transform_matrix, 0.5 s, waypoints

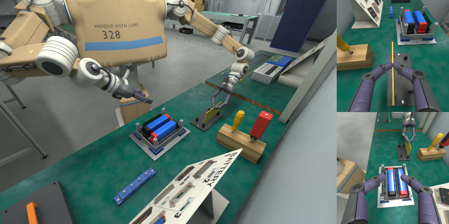R 351 -2 242, -19 74 -64, 97 26 0, 35, tips 0 -26 146, 0 26 147. L 372 358 109, 27 -72 -64, -94 -35 0, 0, tips 0 7 145, 0 -7 146. Base. Camera 845 -131 578, -70 33 -63, 41 91 2
right matrix: -0.166 0.967 -0.194 0.351 0.622 0.256 0.740 -0.002 0.766 0.003 -0.643 0.242; gripper: 0.035; thumb: 0.000 -0.026 0.146; index: 0.000 0.026 0.147
left matrix: 0.228 -0.936 0.270 0.372 -0.603 -0.353 -0.716 0.358 0.765 0.001 -0.644 0.109; gripper: 0.000; thumb: 0.000 0.007 0.145; index: 0.000 -0.007 0.146
base: 0.000 0.000 0.000

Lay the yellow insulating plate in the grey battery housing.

right matrix: -0.166 0.967 -0.194 0.350 0.622 0.255 0.740 -0.002 0.765 0.003 -0.644 0.242
left matrix: 0.227 -0.936 0.269 0.371 -0.601 -0.352 -0.718 0.325 0.766 0.001 -0.642 0.178; thumb: 0.000 -0.005 0.139; index: 0.000 0.010 0.137
